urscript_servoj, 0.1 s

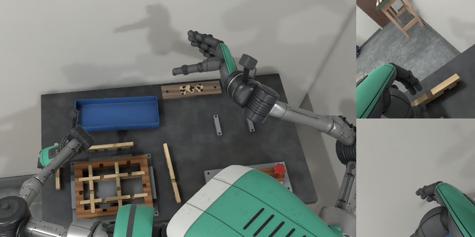R joints 103 24 -58 113 -127 72 -43, 437 125 608, 23 94 -25, 97 -25 -7, 96, tips 15 -12 123, 21 106 124, 4 106 125, -13 107 122, -28 104 102. L joints 32 76 -51 103 44 -95 131, 374 500 42, 0 -1 -100, 21 -98 1, 23, tips 15 -27 125, 24 -65 125, 7 -65 125, -10 -40 66, -21 -40 59. Torso joints 301. Base. Camera -225 154 1459, 50 -2 -87, 7 -100 6
servoj([1.8000, 0.4216, -1.0044, 1.9714, -2.2189, 1.2499, -0.7526]) # right
rq_move(0) # right
set_thumb([0.015, -0.012, 0.123]) # right
set_index([0.021, 0.106, 0.124]) # right
set_middle([0.004, 0.106, 0.125]) # right
set_ring([-0.013, 0.107, 0.122]) # right
set_little([-0.028, 0.104, 0.102]) # right
servoj([0.5557, 1.3313, -0.8888, 1.7964, 0.7665, -1.6577, 2.2777]) # left
rq_move(193) # left
set_thumb([0.015, -0.027, 0.125]) # left
set_index([0.024, -0.065, 0.125]) # left
set_middle([0.007, -0.065, 0.125]) # left
set_ring([-0.010, -0.040, 0.066]) # left
set_little([-0.021, -0.040, 0.059]) # left
set_torso([0.301])
set_base([0.000, 0.000, 0.0000])

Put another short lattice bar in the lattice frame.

servoj([0.5393, 1.3089, -0.9011, 1.7786, 0.7431, -1.6409, 2.2983]) # left
rq_move(217) # left
set_thumb([0.015, -0.033, 0.125]) # left
set_index([0.024, -0.060, 0.125]) # left
set_middle([0.007, -0.060, 0.125]) # left
set_little([-0.021, -0.040, 0.060]) # left
